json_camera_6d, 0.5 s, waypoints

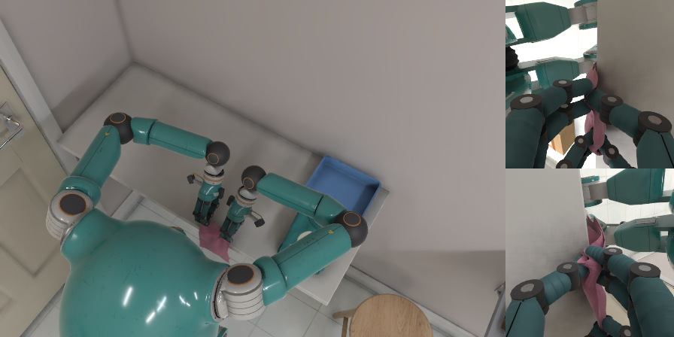R -71 204 1569, -32 76 57, -52 37 -77, 0, tips 0 -7 146, 12 4 148, -12 5 147. L -145 157 1579, -19 85 49, 51 -34 79, 0, tips 0 6 143, 12 -5 144, -12 -5 145. Base. Camera 2280, 1 -51 -86
{"right": {"position": [-0.071, 0.204, 1.569], "rotation": [0.795, 0.543, -0.271, -0.515, 0.368, -0.774], "gripper": 0.000, "thumb": [0.000, -0.007, 0.146], "index": [0.012, 0.004, 0.148], "middle": [-0.012, 0.005, 0.147]}, "left": {"position": [-0.145, 0.157, 1.579], "rotation": [-0.837, -0.404, 0.369, 0.513, -0.343, 0.787], "gripper": 0.000, "thumb": [0.000, 0.006, 0.143], "index": [0.012, -0.005, 0.144], "middle": [-0.012, -0.005, 0.145]}, "base": [0.000, 0.000, 0.000]}

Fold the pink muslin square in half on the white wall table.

{"right": {"position": [-0.056, 0.183, 1.582], "rotation": [0.792, 0.545, -0.275, -0.527, 0.383, -0.759], "gripper": 0.000, "thumb": [0.000, 0.025, 0.123], "index": [0.012, -0.025, 0.130], "middle": [-0.012, -0.022, 0.131]}, "left": {"position": [-0.130, 0.136, 1.592], "rotation": [-0.840, -0.402, 0.365, 0.514, -0.369, 0.775], "gripper": 0.000, "thumb": [0.000, -0.019, 0.126], "index": [0.012, 0.014, 0.134], "middle": [-0.012, 0.015, 0.134]}, "base": [0.000, 0.000, 0.000]}
